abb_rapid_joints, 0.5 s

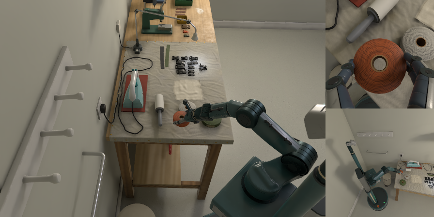R joints 109 -113 64 72 -33 4 126, 570 -106 81, 65 0 -76, 1 -100 0, 82, tips 0 -49 123, 10 47 123, -10 48 123. Torso joints 764. Camera -14 608 1217, 47 -46 -76, -69 -72 1
MoveAbsJ [109.2,-112.7,64.4,71.8,-33.5,3.8,125.8], vmax, fine, tool0;
g_MoveTo 82.4;
Set_thumb [0.0,-49.4,122.7];
Set_index [9.7,47.1,123.1];
Set_middle [-9.7,47.7,123.0];
Set_torso [764.5];

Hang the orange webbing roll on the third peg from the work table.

MoveAbsJ [110.5,-113.7,59.0,77.4,-33.2,-0.1,124.4], vmax, fine, tool0;
g_MoveTo 67.4;
Set_thumb [0.0,-19.7,120.8];
Set_index [9.7,22.8,122.2];
Set_middle [-9.7,23.2,122.1];
Set_torso [763.5];
